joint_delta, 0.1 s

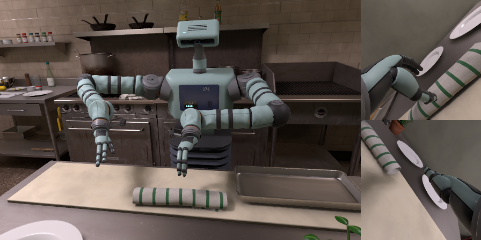R joints 66 91 -65 120 64 -39 59, 524 -285 95, 25 9 -97, 91 32 26, 23, tips 47 87 62, 23 120 81, 4 126 89. L joints 84 32 -74 105 49 -106 125, 567 -10 100, 47 0 -88, -88 1 -47, 60, tips 13 -3 105, 18 -76 105, 3 -76 106. Torso joints 243. Base. Camera 1187 98 477, -93 -17 -32, -16 99 -4

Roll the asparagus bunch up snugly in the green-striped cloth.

R500499500500499498502499t499500500i500500500m500501498 L500500501499503501498501t500500500i500498500m500498500 B500500500
